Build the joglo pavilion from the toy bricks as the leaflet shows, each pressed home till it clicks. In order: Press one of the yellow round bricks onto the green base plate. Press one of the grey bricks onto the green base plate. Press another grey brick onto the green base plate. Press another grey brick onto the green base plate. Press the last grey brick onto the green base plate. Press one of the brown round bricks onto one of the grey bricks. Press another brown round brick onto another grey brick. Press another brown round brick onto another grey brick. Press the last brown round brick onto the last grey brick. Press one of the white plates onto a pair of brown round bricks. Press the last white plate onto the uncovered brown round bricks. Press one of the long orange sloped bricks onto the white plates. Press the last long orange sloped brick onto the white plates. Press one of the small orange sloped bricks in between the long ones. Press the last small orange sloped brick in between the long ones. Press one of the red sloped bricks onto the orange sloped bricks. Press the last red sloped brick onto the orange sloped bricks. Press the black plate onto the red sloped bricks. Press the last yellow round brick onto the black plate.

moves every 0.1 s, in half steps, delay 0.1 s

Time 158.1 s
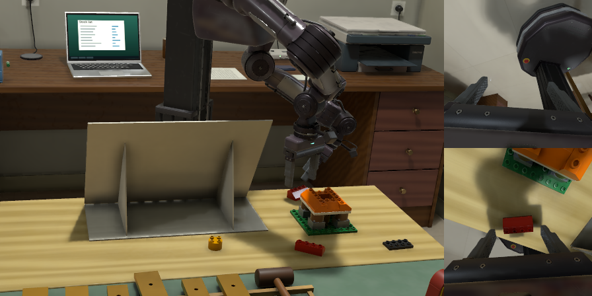C520 R563677667500600500426500433082e552574601 L582713773450587499483490402110e534617759

R499536498499500498500
R499522498
R497510499
hold
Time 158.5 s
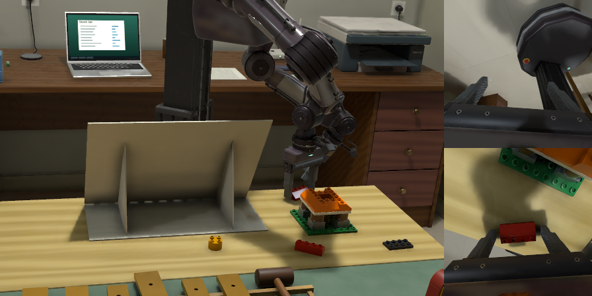C520 R563684667500600499426500433082e551577603 L582713773450587499483490402110e534617759

hold
R500500500500500500460
R500500500500500500460
R498498501500500500460
R497498499500500500460
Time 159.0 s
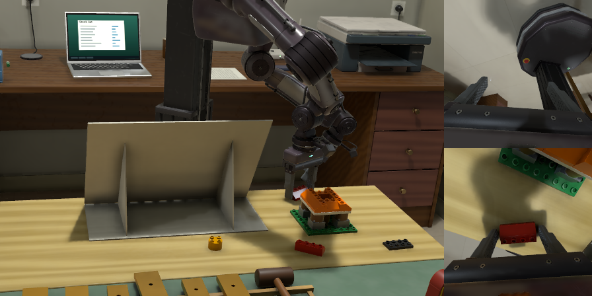C520 R564684667500600499426500433068e551578603 L582713773450587499483490402110e534617759

R497500499500500500460
R497500499500500500490
R498500501500500500490
R500500500500500500490
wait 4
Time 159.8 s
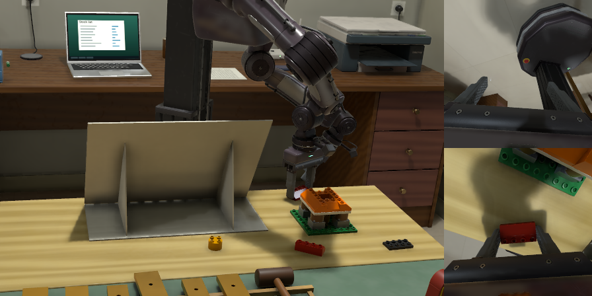C520 R564684667500600499426500433062e551578603 L582713773450587499483490402110e534617759

hold
hold
hold
R496500498
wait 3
R498482501
R500460500e507478493
